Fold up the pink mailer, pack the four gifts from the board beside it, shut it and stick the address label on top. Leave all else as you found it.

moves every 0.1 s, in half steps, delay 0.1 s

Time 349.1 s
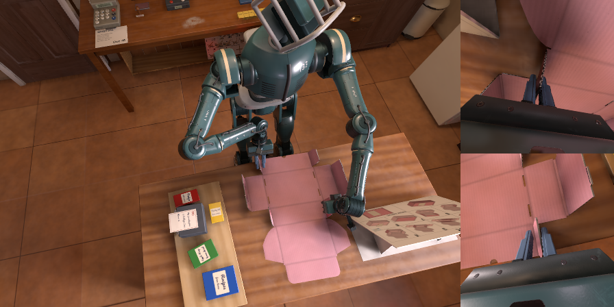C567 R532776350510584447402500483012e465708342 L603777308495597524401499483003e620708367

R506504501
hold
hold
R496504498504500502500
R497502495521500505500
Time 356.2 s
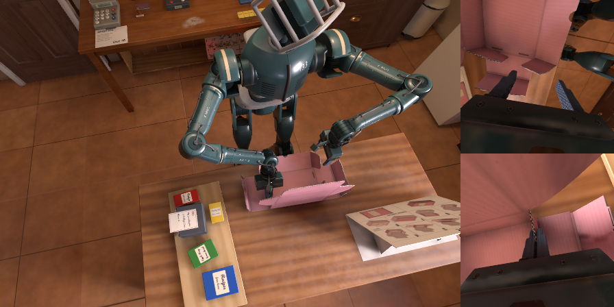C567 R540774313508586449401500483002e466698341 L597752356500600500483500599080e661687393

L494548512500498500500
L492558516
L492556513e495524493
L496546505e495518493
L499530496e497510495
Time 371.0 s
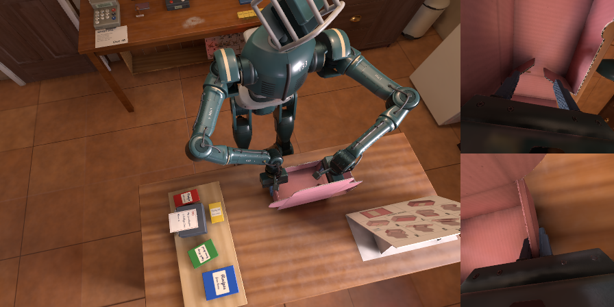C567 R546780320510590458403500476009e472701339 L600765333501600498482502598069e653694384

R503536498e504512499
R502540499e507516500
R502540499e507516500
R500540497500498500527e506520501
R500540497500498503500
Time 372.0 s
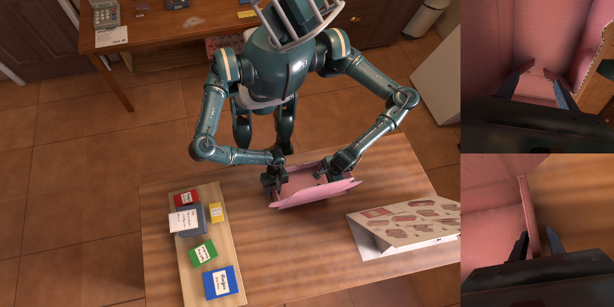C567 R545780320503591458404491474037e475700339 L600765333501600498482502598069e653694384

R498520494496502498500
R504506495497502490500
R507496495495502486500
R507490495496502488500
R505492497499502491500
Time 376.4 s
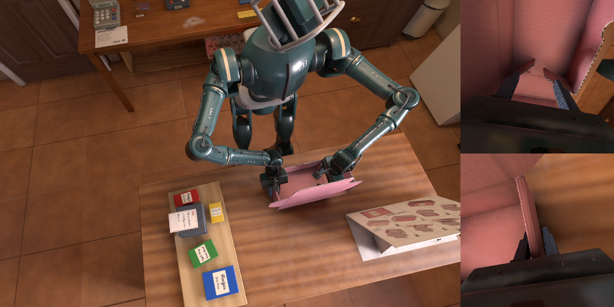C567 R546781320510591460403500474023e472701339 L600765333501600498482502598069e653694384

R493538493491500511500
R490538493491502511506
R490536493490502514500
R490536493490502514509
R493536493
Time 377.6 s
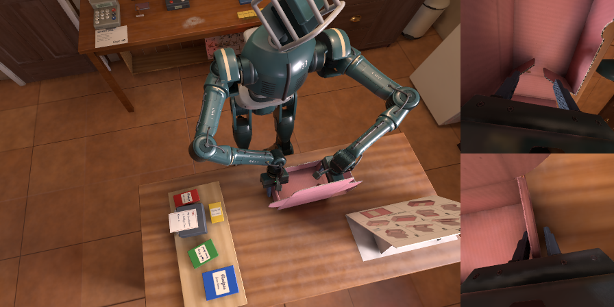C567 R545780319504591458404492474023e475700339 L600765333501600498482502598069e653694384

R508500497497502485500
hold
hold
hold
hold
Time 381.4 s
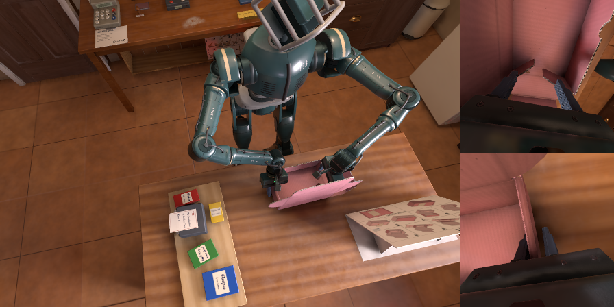C567 R545781319504591458404492474022e474700339 L600765334500600499483501598076e653694384

hold
R490534493492502503495
R495524493494502499500
R498514494497502495493 L498506501502500499507
R502502496494502492500 L500500500
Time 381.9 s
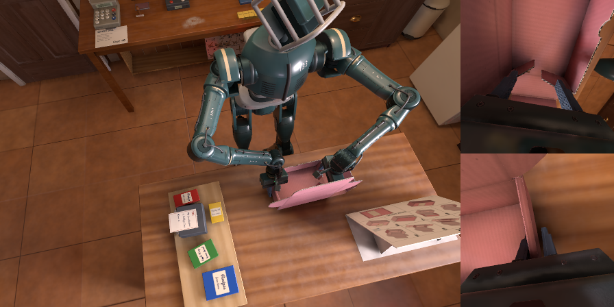C567 R545780320507591460404496474015e473700339 L600765334500600499483501598079e653694384

R504494495494502492500 L500496500
R505496497495502493500
hold
R500502500497500500497
R500502500497500500496
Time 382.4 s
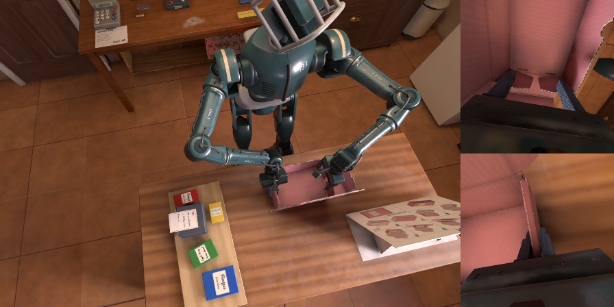C567 R546779319511590458403500475012e471700340 L599764334500600500483500598084e653693384

hold
R500502500500500500500
hold
hold
R502504499499500498495
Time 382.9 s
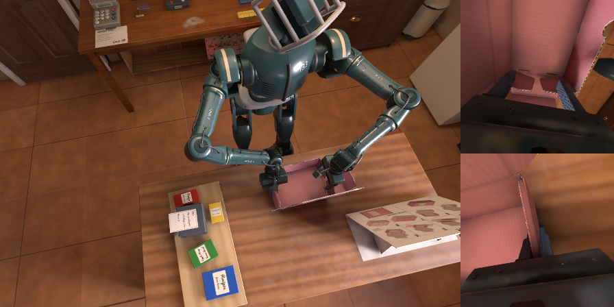C567 R546779319511590458403500475011e471700340 L600764334500600500483500598084e653693384

R502508499499500498495
R500510500
R500512500
R500518500e509504499
R500524500
R500530500
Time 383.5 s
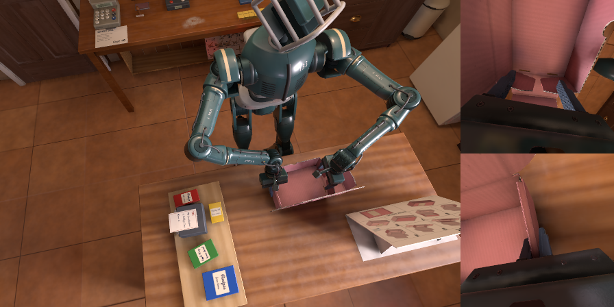C567 R546779319511590458403500475009e471700339 L599764334500600500483500598084e653693384

R500536500500500500500
R500540500500500500507
R500544500
R500546500
hold
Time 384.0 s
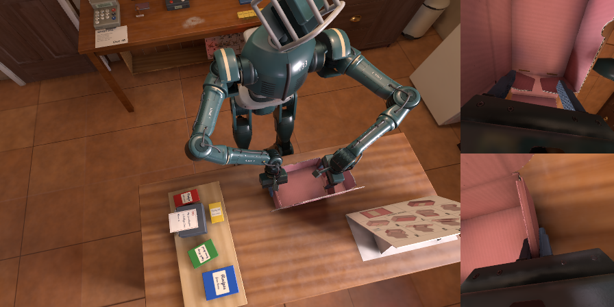C567 R546780319511590458403500475009e471700339 L599764335500600499483501598084e653693384

hold
hold
hold
R500540497
hold
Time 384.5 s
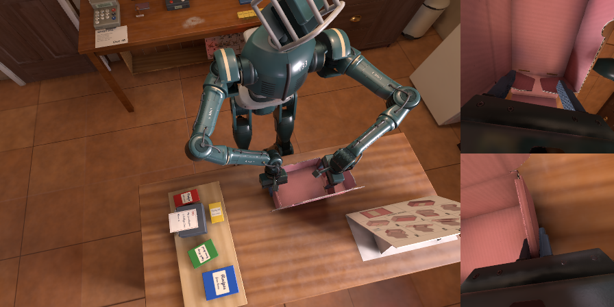C567 R546780319511590459403500475009e472700339 L599764335500600499483501598084e653693384

hold
hold
hold
hold
hold
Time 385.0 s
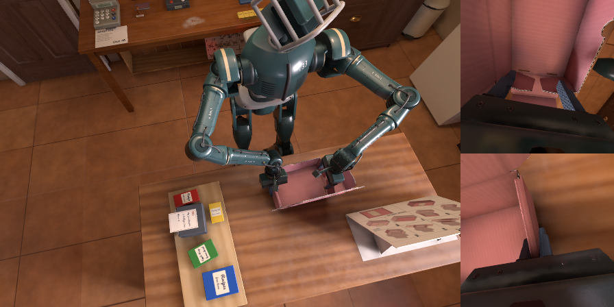C567 R546780319511591459403500475009e472701339 L599764335500600499483501598084e653693384

hold
hold
hold
hold
hold
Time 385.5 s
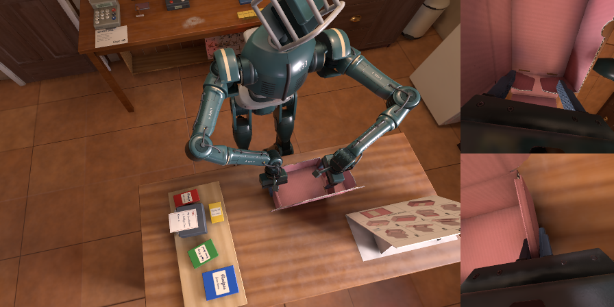C567 R546780319510591459403500475009e472701339 L599764335500600499483501598084e653693384

hold
hold
hold
hold
hold
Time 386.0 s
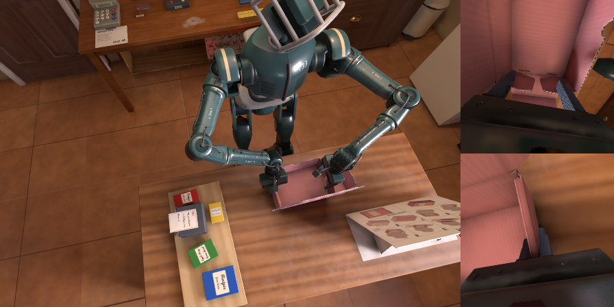C567 R546781319510591459403500475009e472701339 L599764335500600499483501598084e653693384

hold
hold
hold
R495538496495500503500
R491538494493500510514
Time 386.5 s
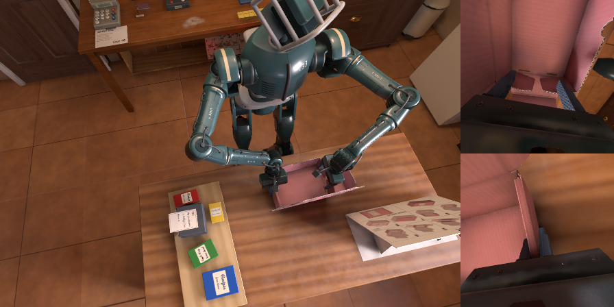C567 R546781319510591459403500475009e472701339 L599764335500600499483501598084e654693384

R487538495492500516500
R483538493492500516506
R485536493490500514500
R485536493489500513500
R487538492491502509500
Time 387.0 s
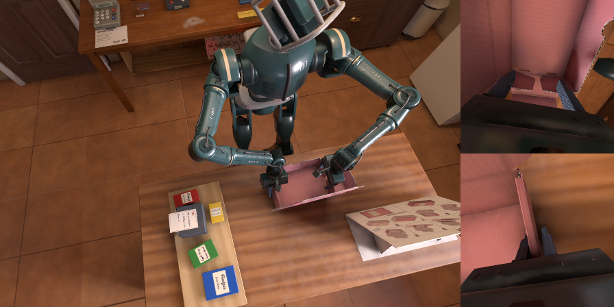C567 R545781319502591458404490474020e475700339 L600764335500600499483501598084e654693384

hold
hold
hold
R488540494
hold
R488542494
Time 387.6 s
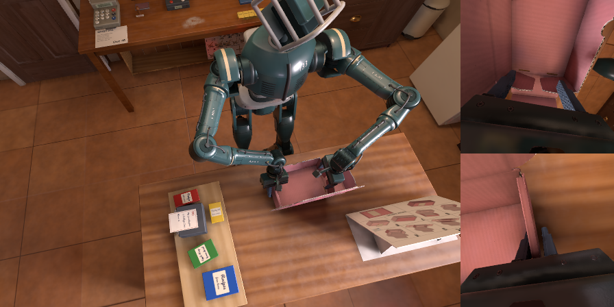C567 R545781319502591458404490473020e475700339 L599764335500600499483501598084e654693384

hold
R488542494
hold
hold
R491542494492504506514
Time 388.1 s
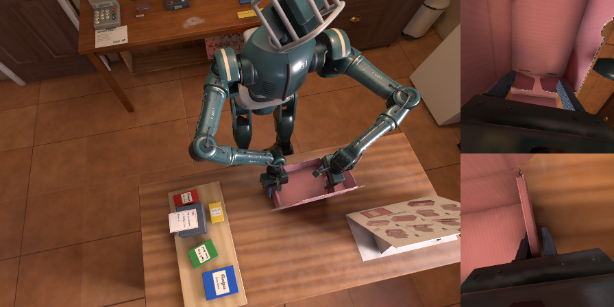C567 R545781319502591458404490473019e475700339 L599764335500600499483501598084e653693384

R491542494490504507500
R493538490486504505500
R495536489482504503500
R495536489481504501500
R496538491
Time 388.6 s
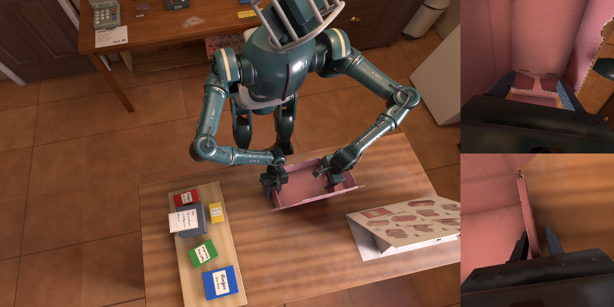C567 R545780319502589455404488474033e476700338 L599764335500600499483501598084e653693384

hold
R495540493490504503500
hold
hold
hold
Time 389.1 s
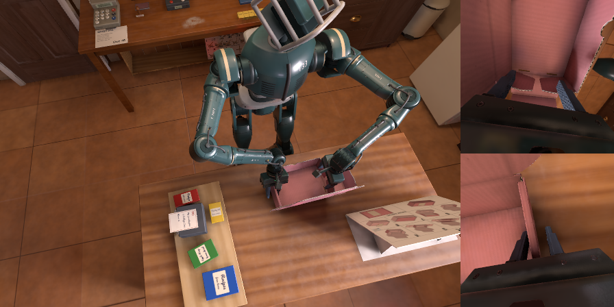C567 R545780318502588452404489474033e476700338 L599764335500600499483501598084e653693384

hold
hold
hold
hold
R499524498499502496504
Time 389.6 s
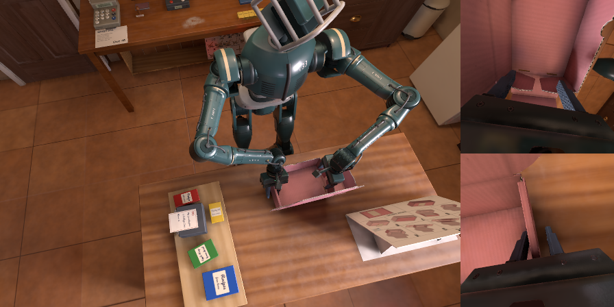C567 R545780318502588452404489474033e476700338 L599764335500600499483501598084e653693384

R502508503506502488500e485498503
R504496502502502486500
R506488501501502487500
R504490499
R503496498498500497500
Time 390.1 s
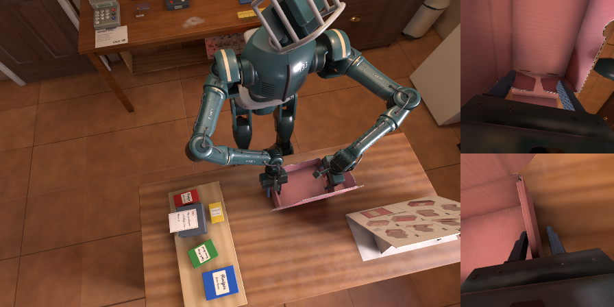C567 R546779319511590458403500475037e471699339 L600764334500600500483500598084e654693384

R502500499
hold
hold
hold
hold
R500502503
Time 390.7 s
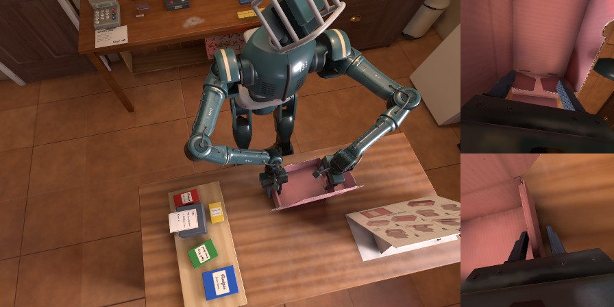C567 R546778319511590457403500475037e471699339 L600764334500600500483500598084e654693384

hold
hold
hold
R499512496500498500472 L522470521500484500488
R500524493 L543444540501466502482
R502522496 L550450543501454504500
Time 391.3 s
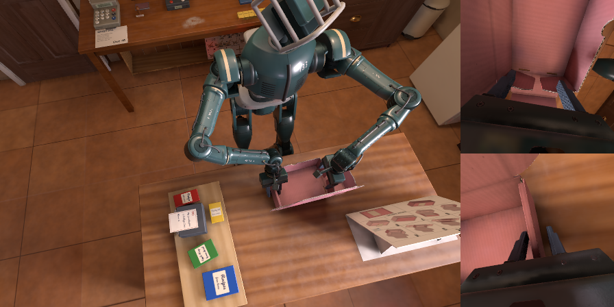C567 R546779319511590457403500474035e471700339 L601762336500600500478500598081e655692386

R500522497 L546474534503446508500e541484552
R500522497 L541488520505438511500
L538490512505434511500
L533494506504432512500
L531500502504432512500
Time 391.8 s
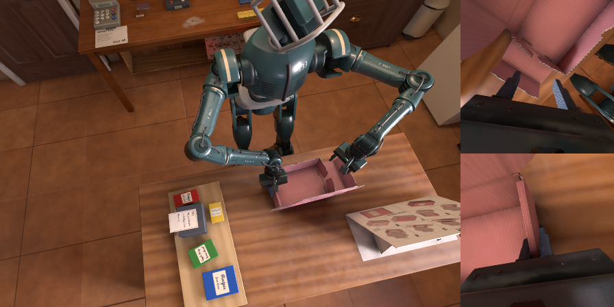C567 R546780319512590458404500474010e471701340 L613753344493600500433495574066e666689400

L530508498503432510500
L531514492500432507500
L532516490500432507500e513504525
L531516492500432507500e512500528
L531518492502432506500e513502525
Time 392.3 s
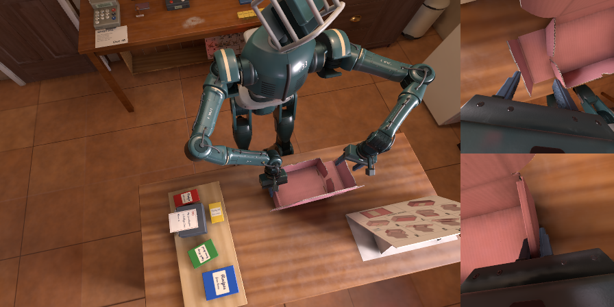C567 R546780319512590458404500474010e471700339 L621755344486599493403487519066e672691409

L530516491503436508500
L520510491501458504500
hold
hold
L500500497
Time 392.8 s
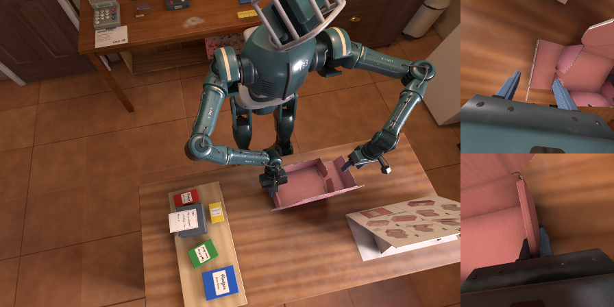C567 R546780319512590458404500474010e471700339 L627758343486598487405483475066e673692413

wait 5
L502504496
hold
hold
hold
L491538494501500502500
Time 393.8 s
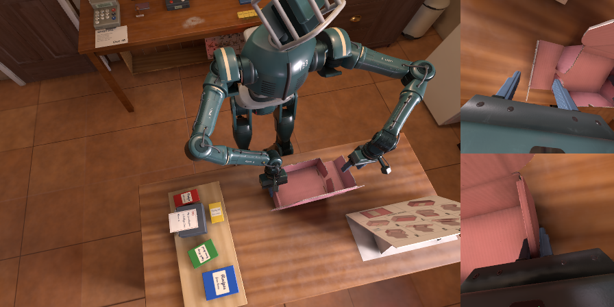C567 R546780319512590458404500474010e471700339 L627758343486598487404483476066e673692413

L484576492504500502500
L480592492506500501500
L480586492506500501500
L480570492508500501500
L479550491510500503500
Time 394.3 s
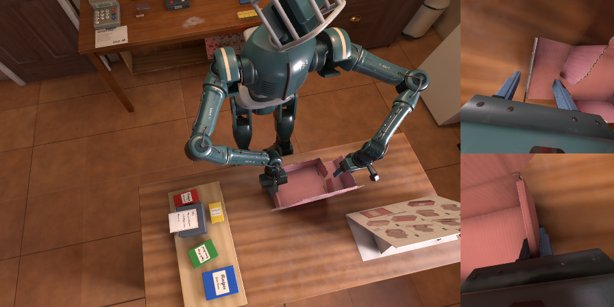C567 R546780319512590458404500474010e471700339 L623775342485598490405483476066e670699407

L476526490507500503500e483508473
L477508492502500503500e490498483
L484480494498500514500
L490458497494500526500
L485446496487500536500
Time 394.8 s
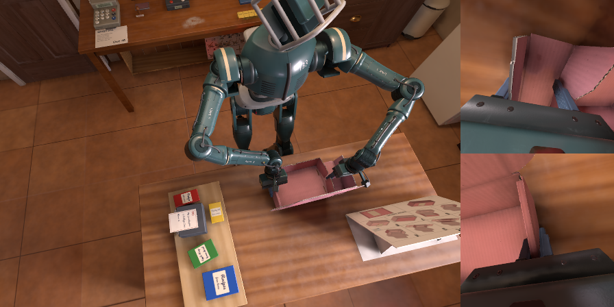C567 R546780319512590458404500474010e471700339 L618779340478597494406477475067e669701405

L482446495481502543500
L480450497477502548500
L480458497477502548500
L479470495478504542500
L477480495477504533538
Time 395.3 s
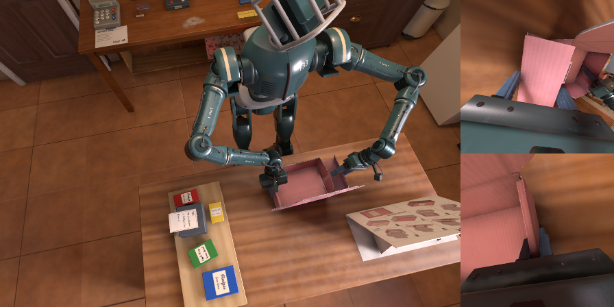C567 R546780319512590459404500474010e471700339 L615767340447582480420443482067e674703417

L468484493477504519500
L457488491479502505500
L454486486479502498500e499494496
L461480483476502497500
L462480481476500497500
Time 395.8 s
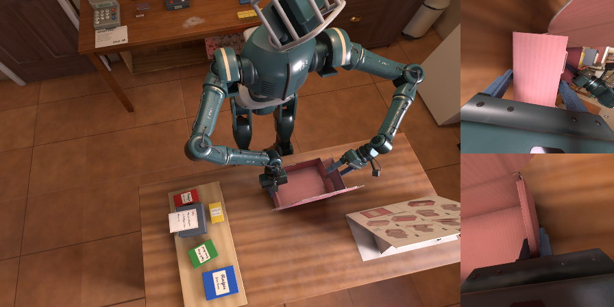C567 R546780319512590459404501474010e471700340 L608762339437570467427432496097e675705421

L462484481478500496495
L463486482
L466490487
L479496491
hold
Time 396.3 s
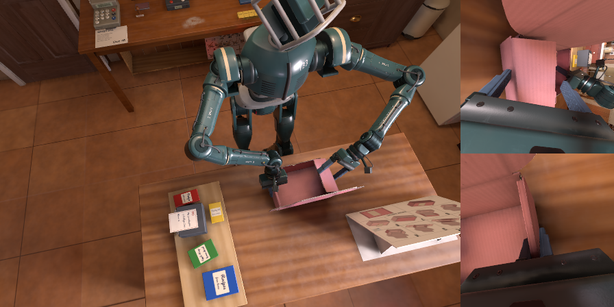C567 R546780319511590459403500474010e471700339 L598758335438566457425434506100e674704418

hold
hold
L504518495504494485485
L505532494510488469472
L506536491511484460500
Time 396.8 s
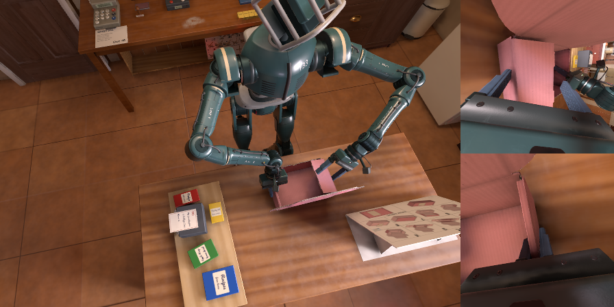C567 R546780319511590458403500474010e472700339 L598760334445571457420440503094e673702414

L509536491512482458469
L506534491511482453500
L507534493511480450478e461490427
L510534493509480450500
L510538493506480454491
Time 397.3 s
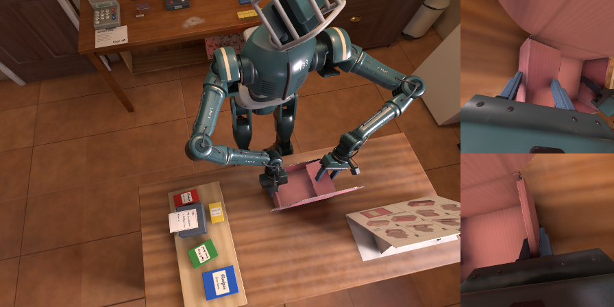C567 R546780319511590458403500474010e472700339 L599767333481589459405473486054e667701401

L507540495503484466500
L506542498498490480494
L507538500496496488500
L506534501497500495486
L510520500
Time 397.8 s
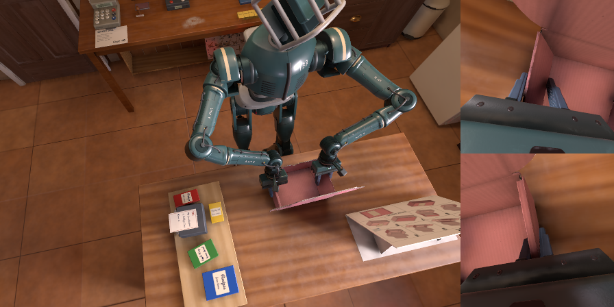C567 R546780319511590458403500474010e472700339 L601776332511590458403500474040e658704389

L511516502501500502490
L511512502503500500490
L514508502502500499490
L514506502500500500490
L514506502500498500490
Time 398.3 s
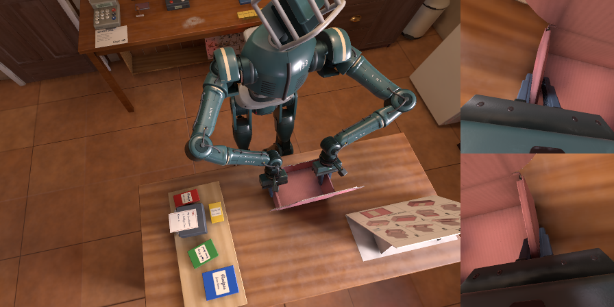C567 R546780319511590459403500474010e472700339 L604778333511590457403500475018e660705392

L510510500
L509516499
L507524500e499502498
L507530500
L507530500
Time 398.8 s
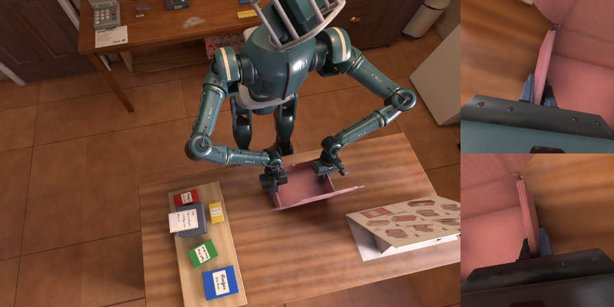C567 R546780319511590459403500474010e472700339 L604779333511589456403499474013e660705392

hold
hold
hold
hold
L505522497500502500494
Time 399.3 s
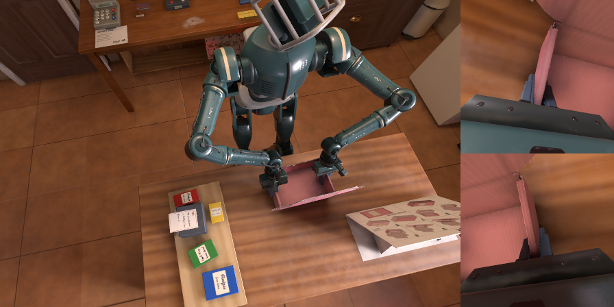C567 R546780319511590459403500474010e472700339 L604780333512590458404500473012e659705391

L504520495
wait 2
L502526496
L502532496497500500507
L507536495499500496500
L510542497500500490514
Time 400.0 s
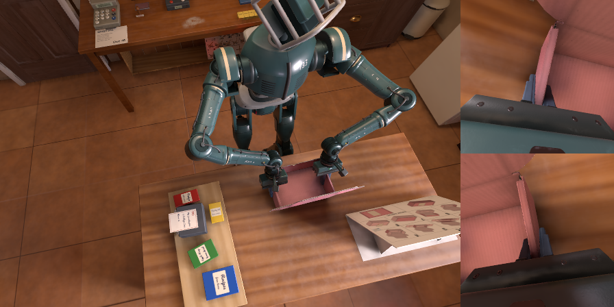C567 R546780319511590459403500474010e472700339 L605780334512590459403501474009e659705391

L516542498501500484500
L519538499502500482500
L519538499501500484495
L518538497498500487500
L515538497497500490500
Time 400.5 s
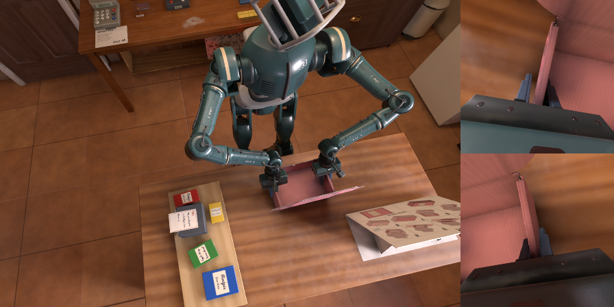C567 R546780319511590459403500474010e472700339 L606781334520590462404510475020e657705389

L514540495
hold
L512540496496496491513
hold
L511540495
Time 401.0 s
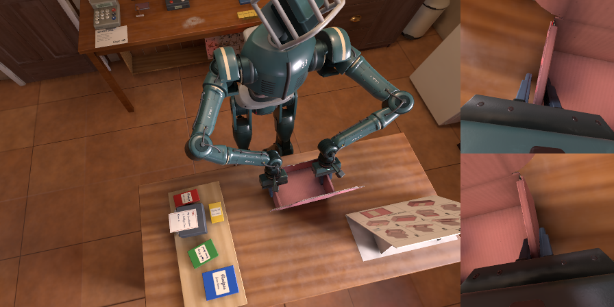C567 R546780319511590459403500474010e472700339 L606781334520590462404511476028e657705389

L510538493491496491500
L510534490484498492500
L510534490484498492500
hold
L510540493493496493500
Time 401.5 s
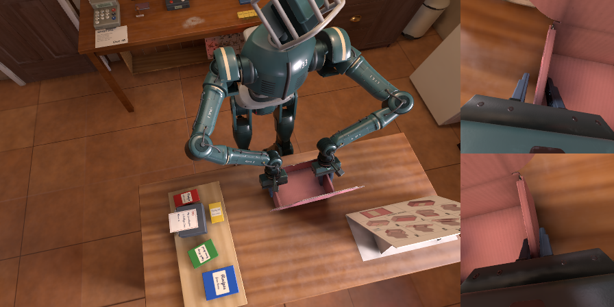C567 R546780319511590459403500474010e472700339 L606780333522588457404512475033e657705389

L508536494494496495504
L502522496496496505500
L498508497500498514500
L495498496498498514500e515494514
L497490495495498511500
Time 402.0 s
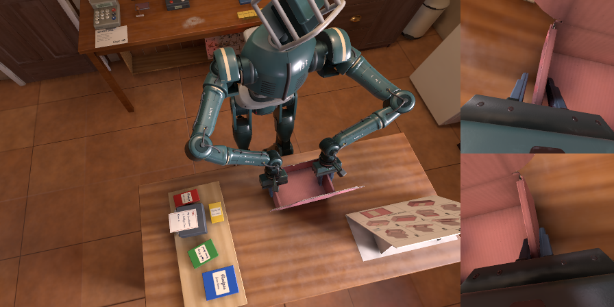C567 R546780319511590459403500474010e471700339 L605780333515590459403505475037e658705390

L497490495496500508500
hold
hold
hold
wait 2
L499504498
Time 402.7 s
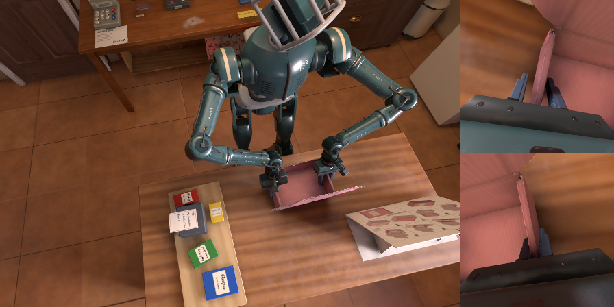C567 R546780319511590459403500474010e472700339 L605778333511590457403500474037e660704392

L499506498
hold
hold
hold
R500516497497500500518 L502494499502500499491
R500506497 L502484499
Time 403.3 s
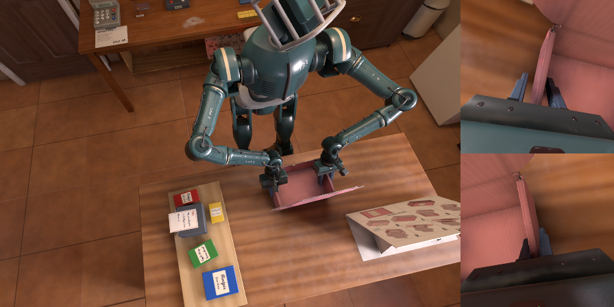C567 R546780319511590459403500474010e472700339 L605778333511590457403500474037e660704392

R500480497 L500478497
R499446496497500500504 L500472500500500500496
R499408498e484448502 L500436503
R492384503497500500540 L503400505500500500540
R471384511497500500540 L517388520498500501540e526442526
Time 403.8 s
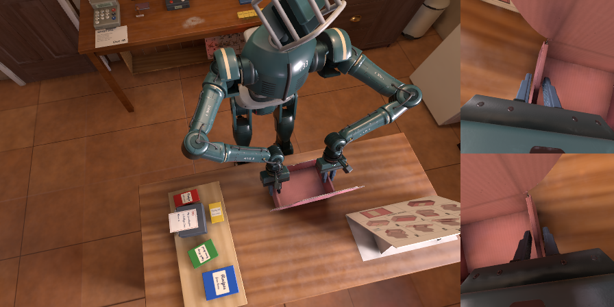C567 R546766318511590458403500474024e469694340 L605766333511590457403500474024e661700393

R445396519497502500540e435442529 L529396538497500500540e533444547
R427402525497502500540e420448542 L539402551497500500540
R419406528497502500540e410458554 L544406559497502500540
R416408530497500500535e410468564 L548406561496502498532
R416408530496500501500e413476571 L548406561
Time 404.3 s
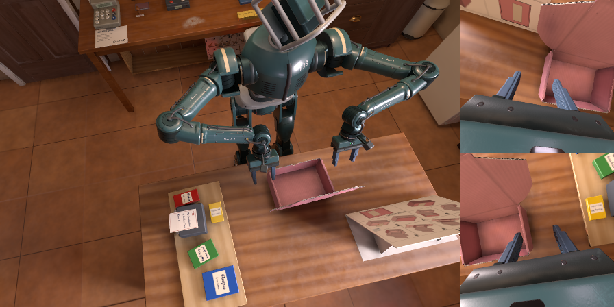C567 R529738324512589455403501475067e451679349 L614739345511588455403499475069e671686407

R415408528496502501500e419484577 L548406561499500498500
R416408530e425492580 L548408561497500500500
R416406530497502500500 L548406561496502498500
R420414529 L546414558
R448448517498502501500 L528446536499500498500
